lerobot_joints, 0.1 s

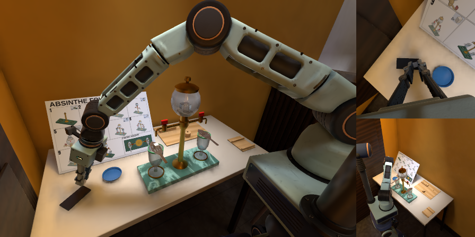R joints -55 62 18 75 -35 26 23, 318 637 66, 15 33 -93, 92 -40 1, 15. Torso joints 393. Base. Camera -164 459 535, 84 -28 -46, -29 -96 6
{"j1.pos": -55.0, "j2.pos": 62.0, "j3.pos": 18.0, "j4.pos": 75.4, "j5.pos": -34.6, "j6.pos": 26.0, "j7.pos": 23.4, "grip.pos": 11, "t1.pos": 392.5, "forward.pos": 0.0, "left.pos": 0.0, "turn_left.pos": 0.0}

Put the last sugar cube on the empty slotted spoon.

{"j1.pos": -44.9, "j2.pos": 59.0, "j3.pos": 25.9, "j4.pos": 79.2, "j5.pos": -35.9, "j6.pos": 28.3, "j7.pos": 12.0, "grip.pos": 7, "t1.pos": 392.0, "forward.pos": 0.0, "left.pos": 0.0, "turn_left.pos": 0.0}
